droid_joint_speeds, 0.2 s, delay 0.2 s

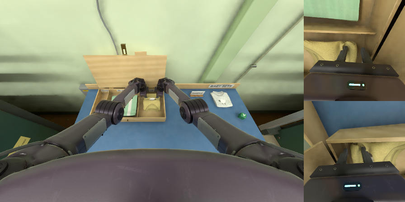R joints 51 -10 -9 14 -11 -51 -66, 666 -50 46, 21 17 -96, -98 5 -20, 42. L joints 49 -10 -5 16 -9 -52 -71, 667 53 46, 20 -18 -96, 98 2 20, 42. Torso joints 888. Base. Head 0 57. Camera 128 0 785, 54 0 -84, 0 -100 0

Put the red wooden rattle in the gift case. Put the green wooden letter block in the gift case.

[-0.32, 0.10, -0.14, 0.68, -0.19, -0.25, 0.23, 0.61, -0.24, 0.03, -0.12, 0.52, -0.04, -0.25, 0.14, 0.61, -0.001, 0.000, 0.000, 0.00, 0.00, 0.00]
